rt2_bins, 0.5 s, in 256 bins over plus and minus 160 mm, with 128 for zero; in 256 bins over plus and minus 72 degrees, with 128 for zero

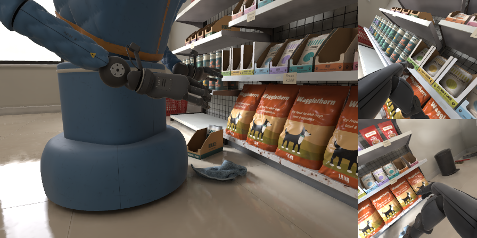R 362 -105 365, 2 91 -41, 100 -1 2, 96, tips 17 -13 122, 29 106 123, 6 107 125, -18 107 121. L 336 369 426, 90 35 -25, 34 -94 -10, 96, tips 17 37 107, 32 -130 106, 6 -131 108, -20 -131 104. Camera 615 -695 407, -43 89 -17, 90 43 -1

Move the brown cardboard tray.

0 128 128 128 128 128 128 0 128 128 128 128 128 128 128 128 128 128 128 128 145 93 43 151 182 46 0 128 128 128 128 128 128 128 128 128 128 128 128
